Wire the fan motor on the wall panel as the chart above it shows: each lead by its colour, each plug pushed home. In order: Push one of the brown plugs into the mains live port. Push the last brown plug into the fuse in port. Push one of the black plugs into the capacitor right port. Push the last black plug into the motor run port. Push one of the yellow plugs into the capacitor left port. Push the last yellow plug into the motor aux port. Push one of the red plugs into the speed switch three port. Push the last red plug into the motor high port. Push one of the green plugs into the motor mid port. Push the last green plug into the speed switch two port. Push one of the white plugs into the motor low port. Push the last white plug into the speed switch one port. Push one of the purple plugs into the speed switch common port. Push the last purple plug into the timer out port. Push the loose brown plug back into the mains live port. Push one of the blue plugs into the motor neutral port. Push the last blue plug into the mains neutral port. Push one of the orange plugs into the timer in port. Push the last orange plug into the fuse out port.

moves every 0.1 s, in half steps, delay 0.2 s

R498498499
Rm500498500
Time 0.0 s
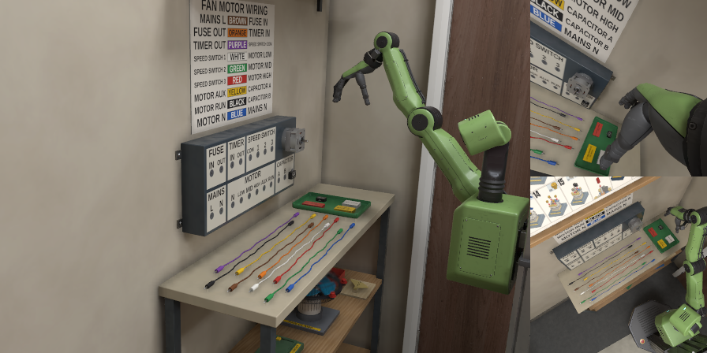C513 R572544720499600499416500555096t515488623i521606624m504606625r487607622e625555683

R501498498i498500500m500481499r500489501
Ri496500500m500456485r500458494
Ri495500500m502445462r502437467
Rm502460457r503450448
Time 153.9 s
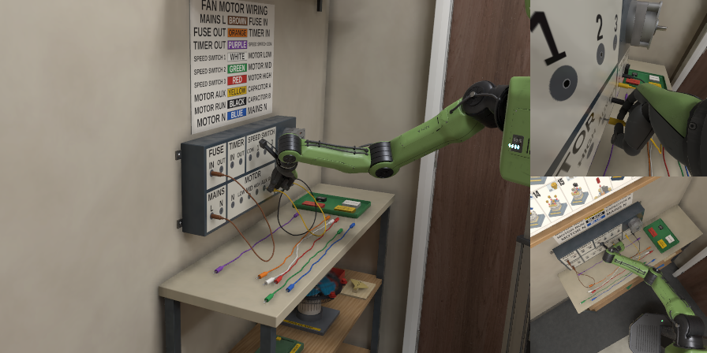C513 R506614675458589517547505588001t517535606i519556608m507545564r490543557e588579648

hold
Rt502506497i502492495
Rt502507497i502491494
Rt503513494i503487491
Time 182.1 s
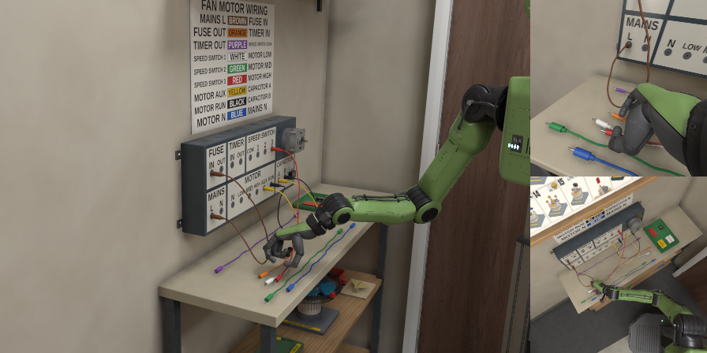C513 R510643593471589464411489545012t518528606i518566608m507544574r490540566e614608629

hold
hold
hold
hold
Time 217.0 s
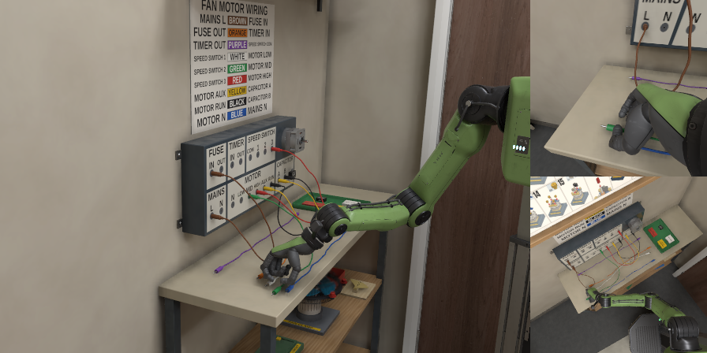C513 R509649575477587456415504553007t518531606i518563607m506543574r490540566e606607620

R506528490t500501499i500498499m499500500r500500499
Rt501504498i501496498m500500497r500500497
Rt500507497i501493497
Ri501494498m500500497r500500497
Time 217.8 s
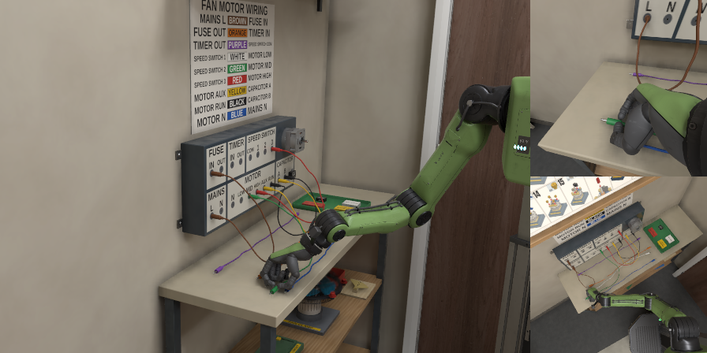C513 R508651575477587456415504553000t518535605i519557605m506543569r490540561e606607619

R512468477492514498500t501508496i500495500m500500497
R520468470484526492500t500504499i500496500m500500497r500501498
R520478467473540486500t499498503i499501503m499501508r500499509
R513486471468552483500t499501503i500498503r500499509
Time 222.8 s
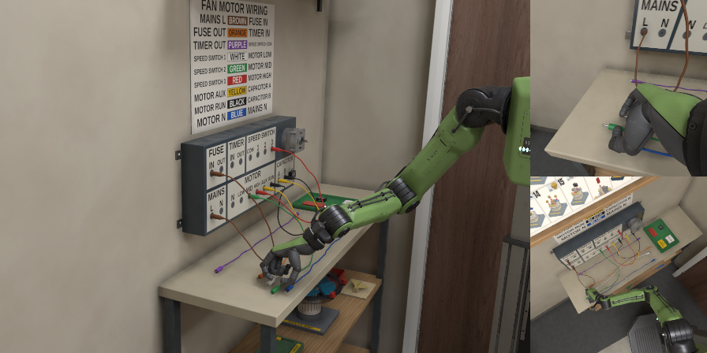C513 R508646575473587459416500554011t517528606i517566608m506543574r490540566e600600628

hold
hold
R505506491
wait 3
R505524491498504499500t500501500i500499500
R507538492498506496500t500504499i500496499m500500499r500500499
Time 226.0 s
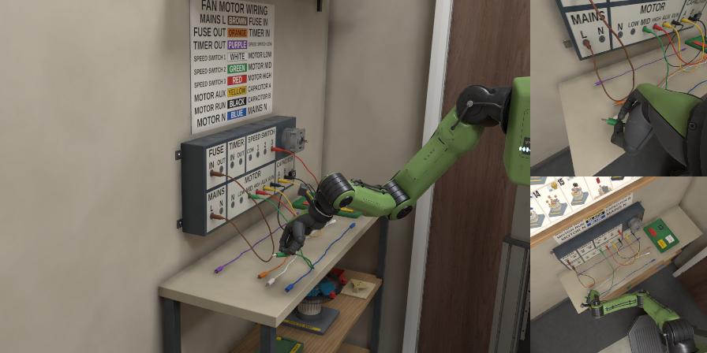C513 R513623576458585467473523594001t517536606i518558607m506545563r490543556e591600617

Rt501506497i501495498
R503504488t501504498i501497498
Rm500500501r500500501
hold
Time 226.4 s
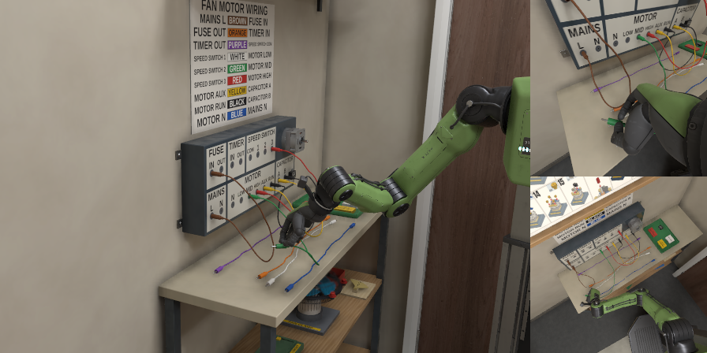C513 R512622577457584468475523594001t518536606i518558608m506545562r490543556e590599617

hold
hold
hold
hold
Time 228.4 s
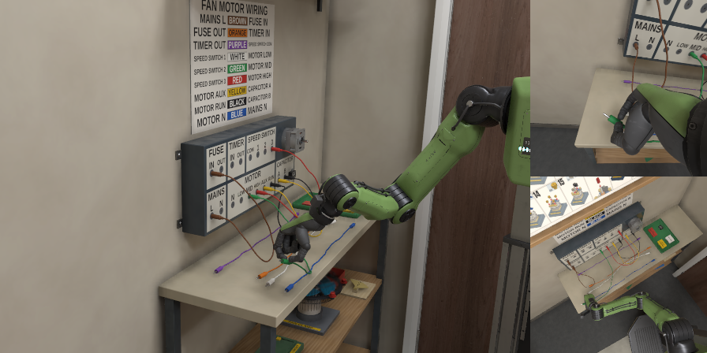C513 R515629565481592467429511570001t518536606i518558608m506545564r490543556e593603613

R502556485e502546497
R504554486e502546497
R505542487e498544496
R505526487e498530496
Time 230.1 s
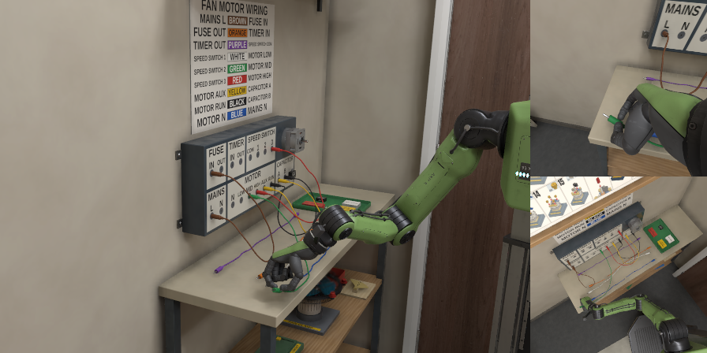C513 R507642558476588460416503555001t518536606i518558608m506545564r490543556e594617613

R501530494t500504498i500496498
R503516490500502500500
R505506491m500500501
Ri501497498
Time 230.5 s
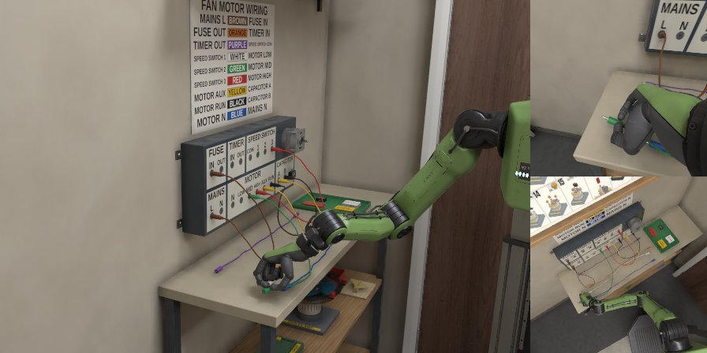C513 R503646563472587459416499555001t518535606i518557607m506545563r490543556e594616618

R506506490
R503518490502498501500
R504528493
R504532493501498498500
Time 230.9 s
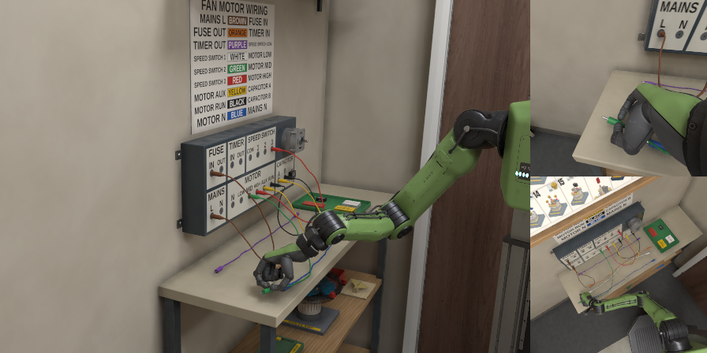C513 R503646563472587459417499555001t518535606i519557607m506545564r490543556e594616618

R506528490t500503498i500498499
R507518488t500501500i500499500
Rt500499500i500501500
Rt500497500i500502500
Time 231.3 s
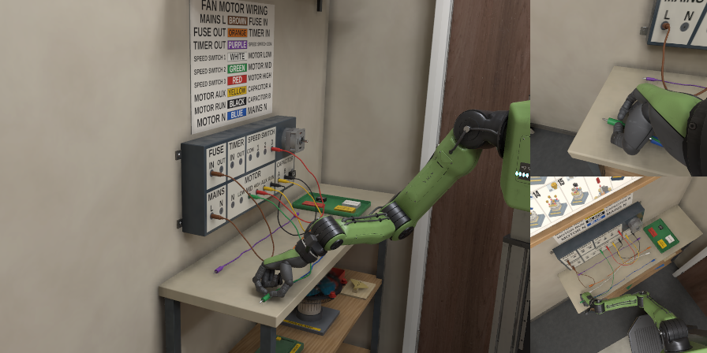C513 R503651564474587459415500553001t518535606i519557607m506545564r490543556e595617618

Rt500496501i500504500
Rt500496500
Ri499503500m500499503r500499503
Rm500499505r500499505
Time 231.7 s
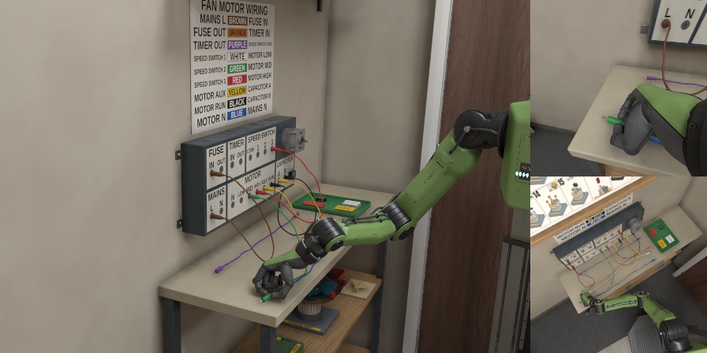C513 R503651564474587459415500553005t518532607i519560607m506545564r490543556e595617618

R504508489i499502501m500500506r500499505
R503514490500500500500m500500506r500499505
R505520491t500504500i501496501m500500505r500499505
Rt500505500i501495500r500499504
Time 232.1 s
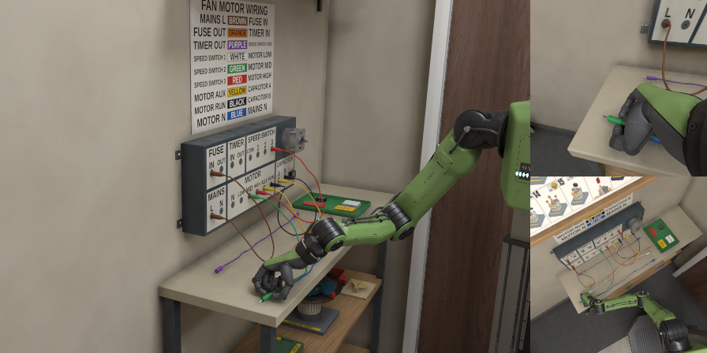C513 R503651564474587458415500553008t518531606i518563608m506544570r490542562e595617617

R508514491i500495500
Ri500495500
Rt499499500i499500500
Rt500500499i501497499r500500499
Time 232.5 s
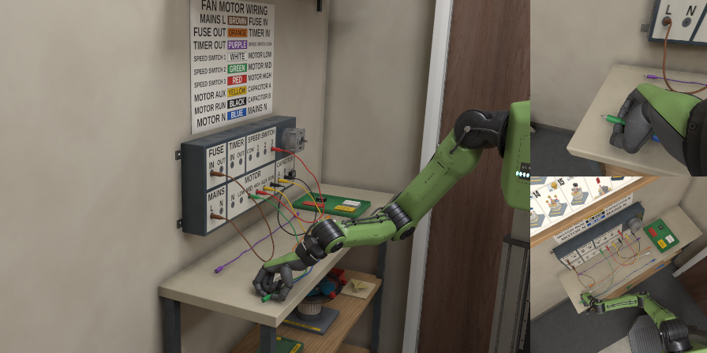C513 R503652564474587458415500553002t518534606i519559608m506544574r490540566e595617617

R505514491t500505497i501493497m500500497r500500497
R505512491500502500500t500507496i501491496
R505508491t500508497m500500497r500500497
R505490491502502501500m500500497r500500497
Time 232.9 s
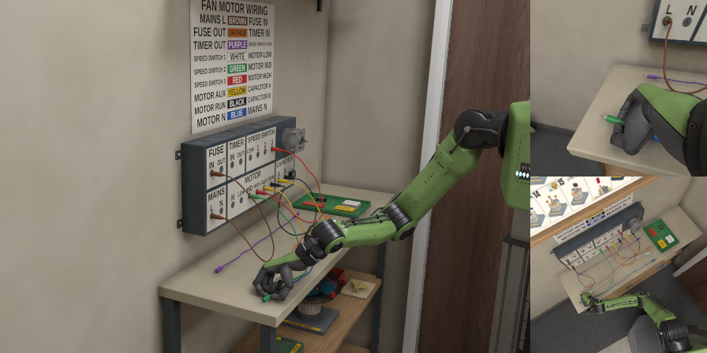C513 R503652564474587458415500553001t518535605i519557607m506544573r490540565e595617617

R506470490501504503500m500500497
R506462478495510501500t501505498i501494498m500500497r500500497
R509468470486520496500t501503499i501496499m500500497
R515474460475534492500m500500497r500501497
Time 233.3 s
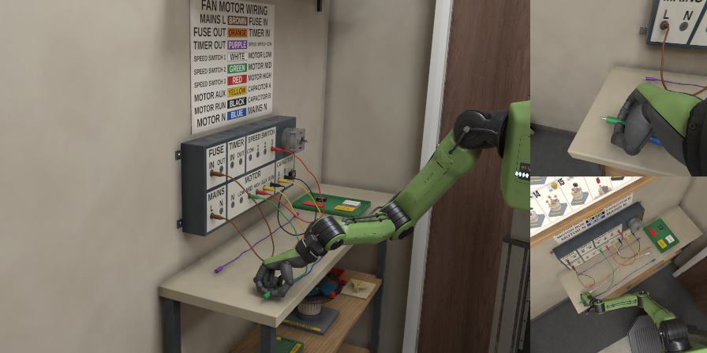C513 R503648564472587458417500555000t517535606i519556607m507544568r490540561e594616618

R524478461466544487500m500500497
R535484481467552485500r500501499
R544490508472558485500t500504498i500495497r500501499
R550500537479562488500t501505498i501495497m500501499
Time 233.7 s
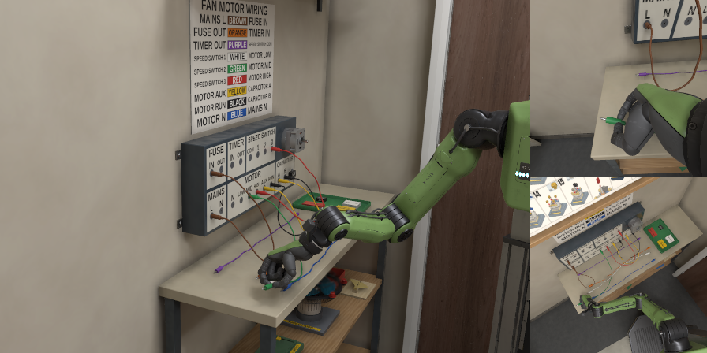C513 R505641559467580450431515571000t518535606i519556608m507544565r490541558e593617613

R550510560487562490500t501506497i501494496r500501499
R545516581501556491500t501507496i501493496
R544518594514548492500t501508496m500500499r500501499
R545518600523534493500i501492496
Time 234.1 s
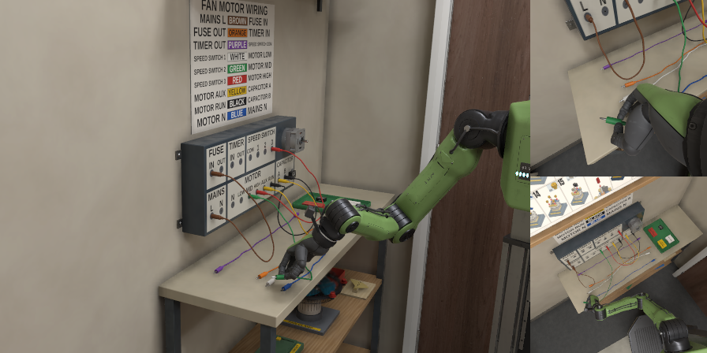C513 R515640570451576457474534590001t517535606i519556608m507545563r490543557e595616618

R548518599529522494500
R550518600532512498500
R549516597528504503500
R541510583524502507500t501507497i501494496
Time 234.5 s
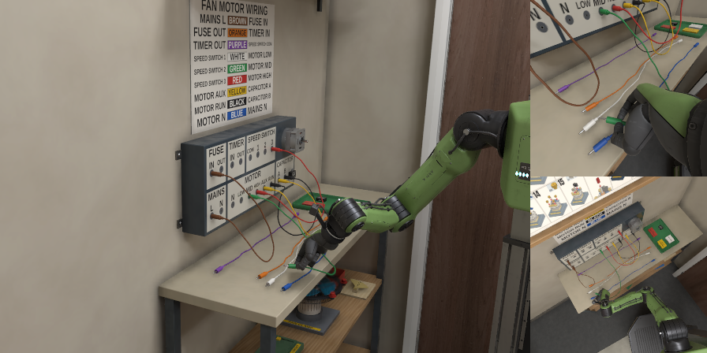C513 R524643594447583482497519598000t517535606i519556608m507545563r490543556e598611634

R528504561518500509500t501506498i501494497
R515504530510500506500t501503499i501497498
Rm500500501
R502506492r500499501
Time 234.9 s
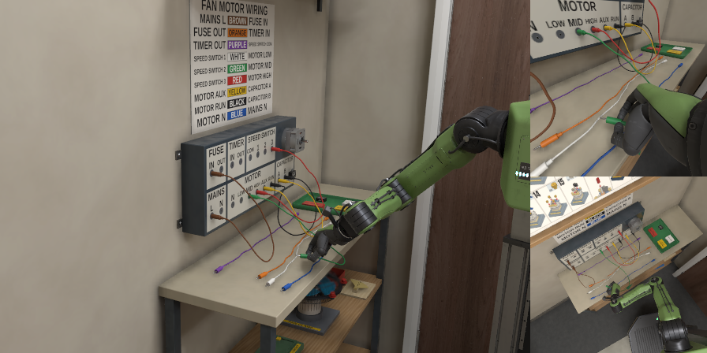C513 R531644612443582495498505600000t517535606i519556608m507545563r490543556e601603647

hold
hold
R503500490
R502488489e500488496
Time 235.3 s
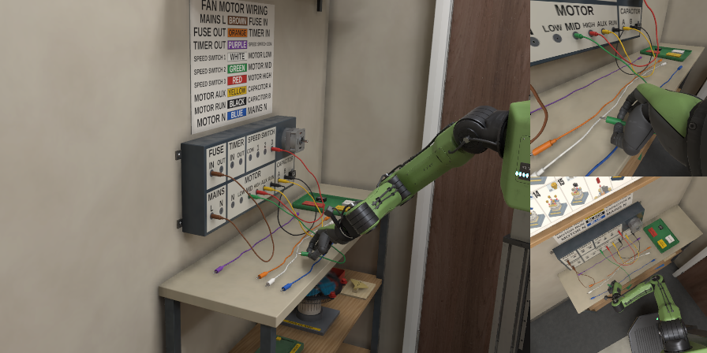C513 R532644613443582496498503600001t518535606i519556608m507545563r490542556e602601649

R502476489e502472497
R502466492e502462497
R504458493e499458497
R502448492e497456498
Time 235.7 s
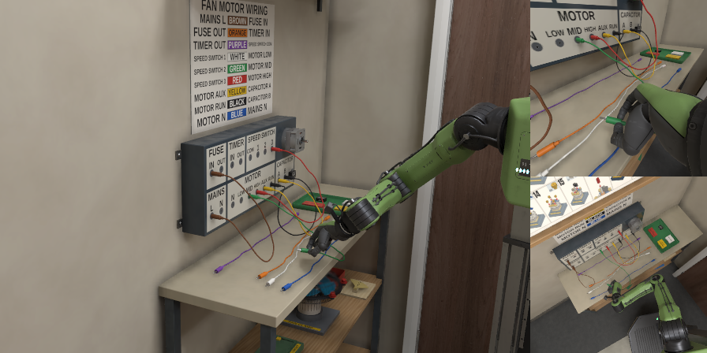C513 R532639613443582496498503600001t518535606i519556608m507545563r490542557e601596648

R502452492e497456498
R502460492e499458497
R502460492e501460498
R503460490e500460496
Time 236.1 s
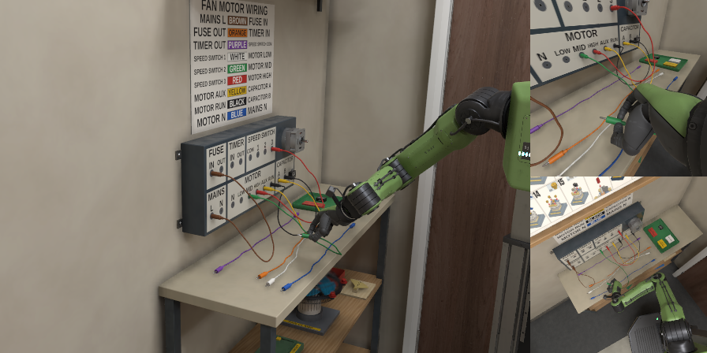C513 R532627613442581497498503600001t518535606i519556608m507545563r490542557e601585649

R503458490e499458497
R502460492e501458498
R501460491e499458497
R501460491e499460497
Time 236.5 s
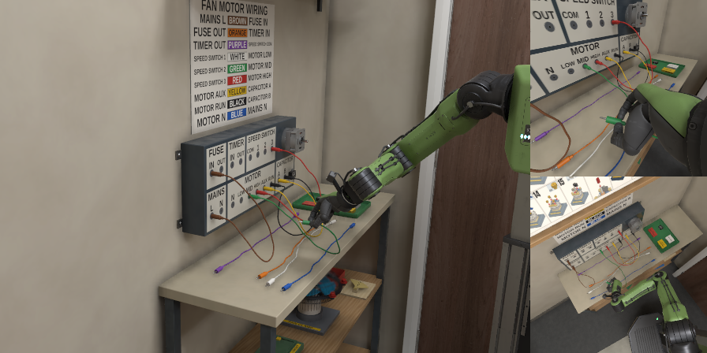C513 R532619613442582497498503600001t518535606i519556608m507545563r490542557e601578648

R503460490e501460498
R503462490e501458498
R503460490e501458498
R503462490e502460497
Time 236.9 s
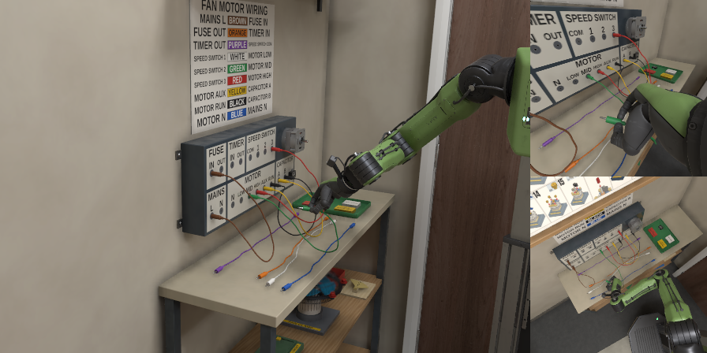C513 R532609613442582497498503600001t518535606i519556608m507545563r490542557e601568648

R503470490e504462498
R503484490e505474496
R502496489e502490497
hold
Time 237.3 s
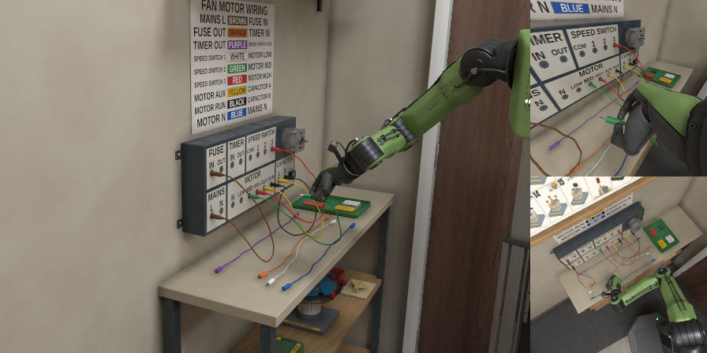C513 R532600613442582496498503600001t518535606i519556608m507545563r490542557e601558648

hold
hold
hold
hold
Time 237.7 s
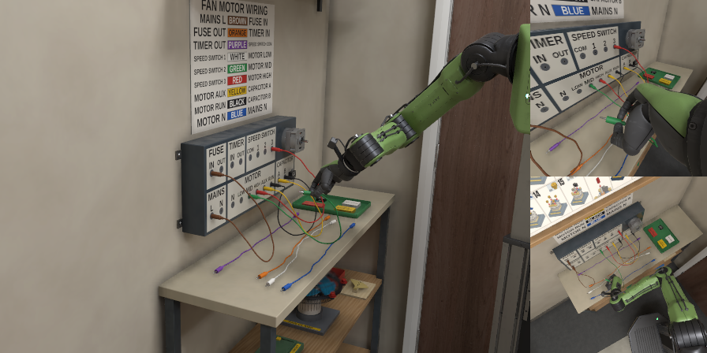C513 R532599614443582496498503600001t518535606i519556608m507545563r490542557e602556648

hold
R491504515509506501500
R478500545519510500500
R467488571528516500500
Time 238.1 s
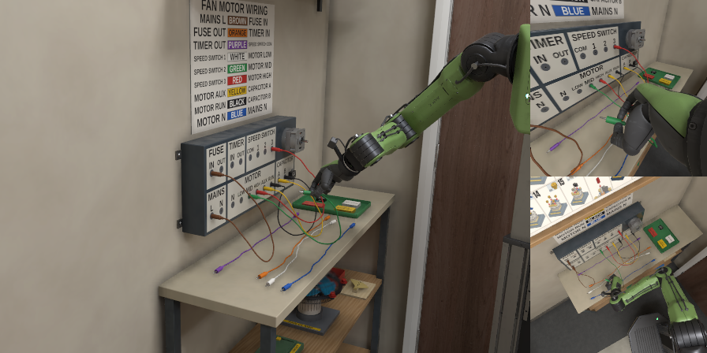C513 R531598614443582497498503600001t518535606i519556608m507545563r490542557e602556648

R466476592534518502500
R484464605539516509500t501504498i500497499m500500501
R504456610540514515500
R502454613540514519500
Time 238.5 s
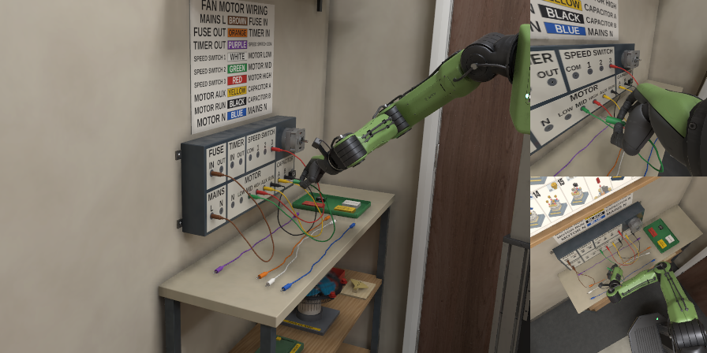C513 R525594633443579521510481598001t518535606i519556608m507545564r490542557e597550651

R489458612536516517500t501505497i501496498
R477474605529526506500t500506497i501495498m500500499
R471490595521536492500i501494497r500501499
R467500562507538476500t500507497
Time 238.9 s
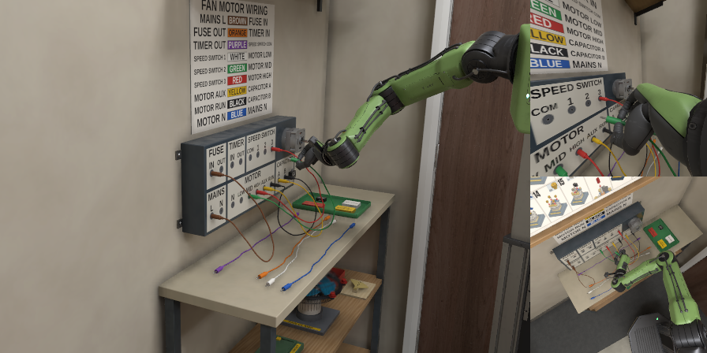C513 R524584659438563547523457587001t518535606i519557608m507545564r490542557e593534659

R470502526494534468500t501508496i501493496m500500499
R472496509486530473500i501492496
R473492507484524481500t502509496i502491496
R473492507484516488500t501509496
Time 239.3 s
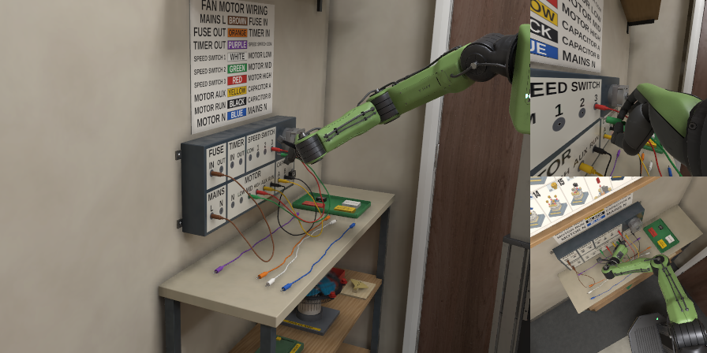C513 R516584672467571562538450578000t517535605i518556608m507545563r490543556e587541650

R476494509486510492500
R487496506490506497500
hold
Rt501508496i500493496
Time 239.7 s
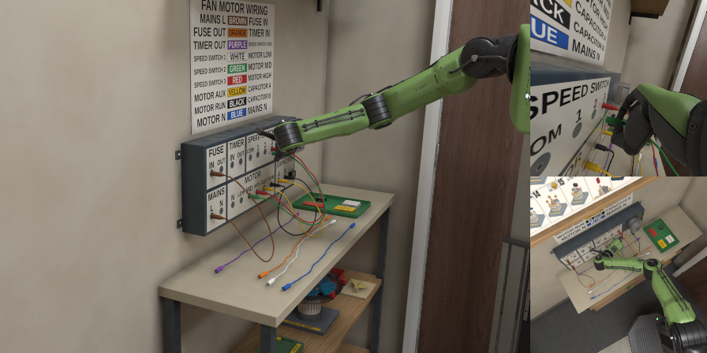C513 R511584673478579557542455579000t517535606i520556609m507545563r490543556e582542645

Rt501505498i500495497
Rt501504498i500496498
Rm500500501r500500501
R506496501r500499501
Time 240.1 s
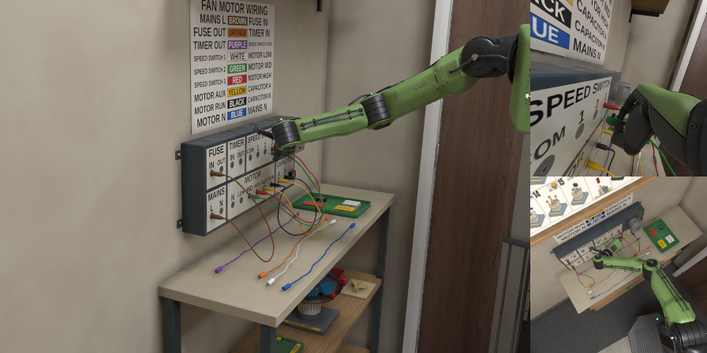C513 R511584673478580556543456579000t517535606i519556609m507545563r490543556e581542644

R507494504
R506492506
R507492504
R506494501500500500500
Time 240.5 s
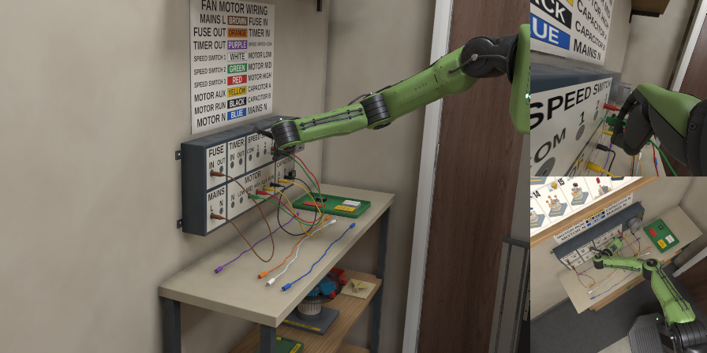C513 R510583674478579557543455579001t518535606i518556609m507545564r490542557e581542644

hold
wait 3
R505498499499498502500
R504498500
R503498502
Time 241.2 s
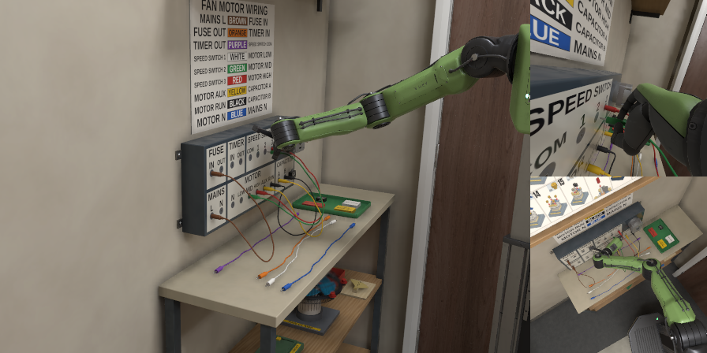C513 R510583674478579557543455579001t518535606i518556609m507545564r490542557e581542644

R500496504499500502500
R500496504496500502500
R498496503
R498498503497500501500
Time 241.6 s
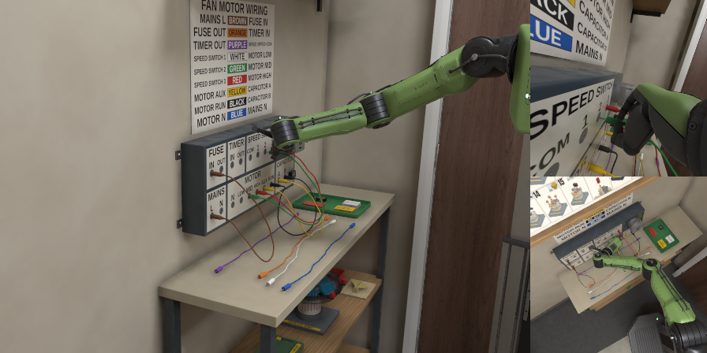C513 R508583675477580556543457579001t518535606i518556609m507545564r490542557e580542643

hold
R503498502499500502500t501505498i501495497
Rt501506497i501494496
R505498503t501507497i501493496r500501499
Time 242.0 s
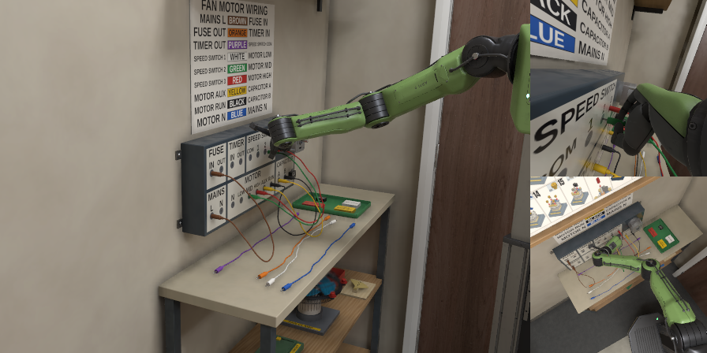C513 R507583675476581554543458580000t517535606i518556609m507545564r490542557e580542643

Rt502508497m500500499
Ri502492495
Rt502509496i502491495
Rt503512494i503488492
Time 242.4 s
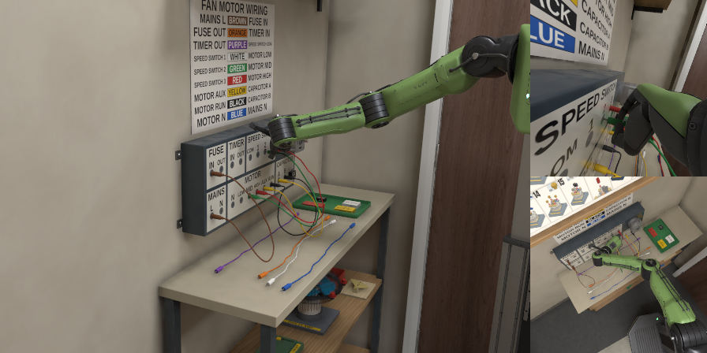C513 R507583675476580554543459580000t517535606i518556609m507545563r490543556e580542643

R506498501t504518489i504482487m500500501r500499501
R505500499t504520488i505481486
Rt504521487r499500500
R503498502i505480485m500500499r500501499
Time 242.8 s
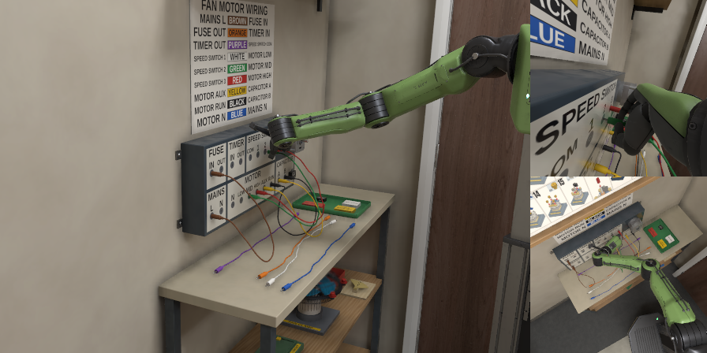C513 R507583675476580554543459580000t517536606i518556609m507545563r490543556e580542643

R497498505497500501500
R490498508493500503500
R488498509493500503500
R487498511495498504500
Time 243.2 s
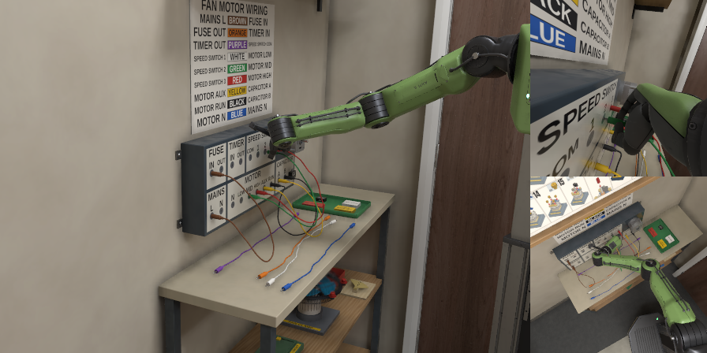C513 R506583675476581553543460581000t517536606i518556609m507545563r490543556e579542642

R488498512496498502500
R492498509
R493498508
R496498507
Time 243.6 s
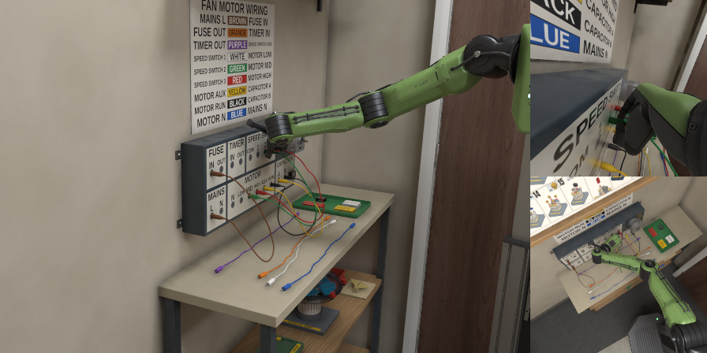C513 R504583676475582551544463582000t514537605i518557609m507545562r490543556e578541641

R500498504
R502498504
hold
R504498505500498500500
